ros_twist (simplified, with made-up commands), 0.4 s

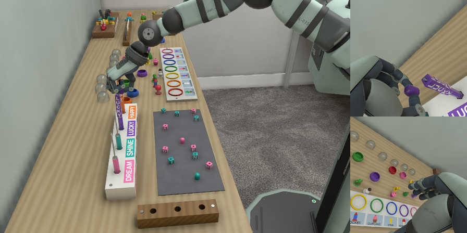R 546 -266 330, 0 0 -100, 97 -26 0, 81, tips 13 -10 103, 18 89 104, 3 90 105, -11 90 102. L 691 218 178, 0 0 -100, -88 -48 0, 4, tips 15 -26 90, 16 -49 92, 5 -38 54, -9 -35 48. Base. Camera 361 940 600, 19 -82 -54, -98 -22 -1

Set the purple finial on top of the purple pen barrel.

right_twist: {linear: {x: 0.000, y: 0.000, z: 0.000}, angular: {x: 0.00, y: 0.00, z: 0.00}}
right_gripper: {position: 0.081}
right_thumb: {thumb_x: 0.000, thumb_y: 0.000, thumb_z: 0.000}
right_index: {index_x: 0.000, index_y: 0.000, index_z: 0.000}
right_middle: {middle_x: 0.000, middle_y: 0.000, middle_z: 0.000}
right_ring: {ring_x: 0.000, ring_y: 0.000, ring_z: 0.000}
left_twist: {linear: {x: 0.032, y: -0.021, z: -0.005}, angular: {x: 0.00, y: 0.01, z: 0.05}}
left_gripper: {position: 0.000}
left_thumb: {thumb_x: 0.000, thumb_y: 0.000, thumb_z: 0.000}
left_index: {index_x: 0.000, index_y: 0.000, index_z: 0.000}
left_middle: {middle_x: 0.000, middle_y: 0.000, middle_z: 0.000}
left_ring: {ring_x: 0.000, ring_y: 0.000, ring_z: 0.000}
cmd_vel: {linear: {x: 0.000, y: 0.000}, angular: {z: 0.000}}
